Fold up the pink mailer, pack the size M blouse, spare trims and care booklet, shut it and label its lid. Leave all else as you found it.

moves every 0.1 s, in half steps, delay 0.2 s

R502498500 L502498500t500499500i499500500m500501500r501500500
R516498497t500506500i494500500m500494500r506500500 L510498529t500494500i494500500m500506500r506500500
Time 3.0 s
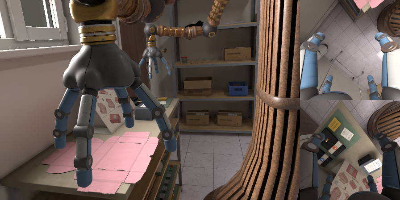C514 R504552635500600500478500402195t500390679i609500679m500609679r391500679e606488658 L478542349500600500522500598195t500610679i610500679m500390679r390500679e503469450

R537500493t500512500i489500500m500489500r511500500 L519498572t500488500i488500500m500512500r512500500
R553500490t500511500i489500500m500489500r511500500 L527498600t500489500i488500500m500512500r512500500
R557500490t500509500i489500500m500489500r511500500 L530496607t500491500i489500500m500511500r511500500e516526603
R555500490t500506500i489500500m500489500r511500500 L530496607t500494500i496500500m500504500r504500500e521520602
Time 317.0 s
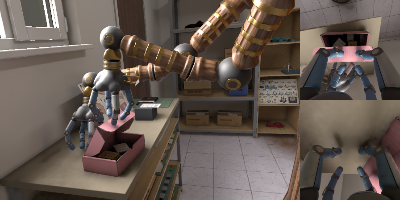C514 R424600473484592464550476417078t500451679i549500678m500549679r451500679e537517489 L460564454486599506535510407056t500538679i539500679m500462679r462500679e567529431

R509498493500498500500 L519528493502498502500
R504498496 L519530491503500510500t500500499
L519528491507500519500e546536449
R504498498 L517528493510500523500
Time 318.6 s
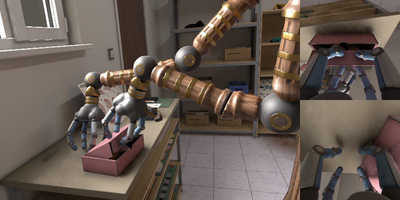C514 R426600471485592463553476419078t500451679i549500678m499548679r451500679e540519488 L465582452458589518530533410058t500538679i539500679m500461679r461500679e581548388

hold
Rm502500500 L502502498502500502500t500500501m501502500
R502500498 L504506498502498506500i497497499e480508450
R502500498500498500500 L506510498503498508500e457510409
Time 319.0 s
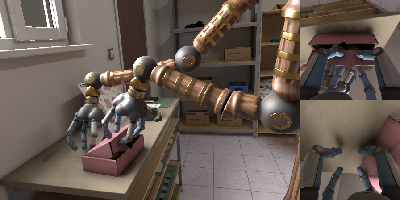C514 R426600472485592463553476419078t500451679i549500678m499549679r451500679e540519488 L465582452457589518530533411058t500538679i539500679m500461679r461500679e581548386

R500500498 L506512498503498508500r501500500e438506387
R500500498502498500500m502501500 L506512498505500510500m502502500e432496387
L508514495507500513500
R502500500 L512514495505500508500t500500499e477492436
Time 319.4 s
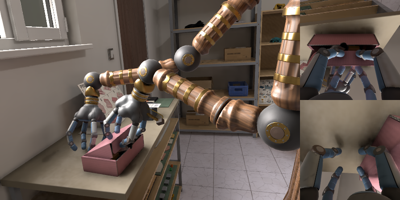C514 R426600471486592463553475419078t500451679i549500678m500548679r451500679e539518488 L466584452451585519529537412057t500538680i538500679m499462679r462500679e568549363

L510510497498500496500e519504517
R502498502 L508506499493500483500m503503499r501502500e551512592
R500498502 L510504499492500477500
R498498502500500502500 L510504499490500477500e558500641
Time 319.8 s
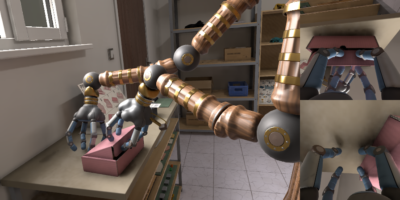C514 R426600471487592463554475419078t500451679i549500678m500549679r451500679e538518488 L467586451452585520529537412059t500539679i539500679m499460680r461498679e569549362

L512510497490500477500t500502500i499497499m504502498r499503499
Rm499500500 L515516493490498475500t500501500i498497499m504503498r501503499
L519522493490498475500t500504500i504500499m503499498r497503499
L514518495491500479500t500501500i502502500m502500499r499502499
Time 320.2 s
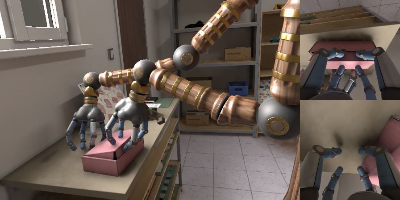C514 R425600472486592463554476419078t500451679i549500678m501549679r451500679e538518488 L470588450468594514535525410059t500540679i538497678m501461679r460500679e578548386

L510514497493500485500t500504500i507503501m501494500r495502500
L510518497493500487500t500503500i505502501m501494501r496503500
R500488500 L508522497495500490500m502494501
R494472504 L506528496m504495502r498505501
